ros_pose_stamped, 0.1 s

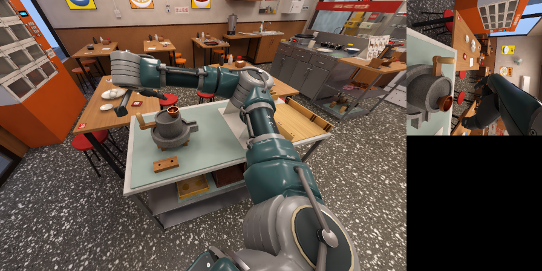R 618 -256 1125, 16 -71 -69, 97 24 -1, 51, tips 15 2 124, 15 91 126, 6 44 74, -10 40 66, -22 40 59. Base. Head -42 44. Camera 115 -59 1388, 53 -48 -70, -67 -74 0
pose: {position: {x: 0.6181, y: -0.2564, z: 1.1254}, orientation: {x: 0.565, y: 0.724, z: -0.250, w: 0.308}}
gripper: {position: 0.0506}
thumb: {thumb_x: 0.0153, thumb_y: 0.0020, thumb_z: 0.1244}
index: {index_x: 0.0154, index_y: 0.0914, index_z: 0.1258}
middle: {middle_x: 0.0064, middle_y: 0.0439, middle_z: 0.0741}
ring: {ring_x: -0.0099, ring_y: 0.0403, ring_z: 0.0661}
little: {little_x: -0.0217, little_y: 0.0395, little_z: 0.0594}
base: {forward: 0.0000, left: 0.0000, turn_left: 0.000}
head: {pan: -0.734, tilt: 0.766}

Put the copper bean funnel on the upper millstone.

finished: true
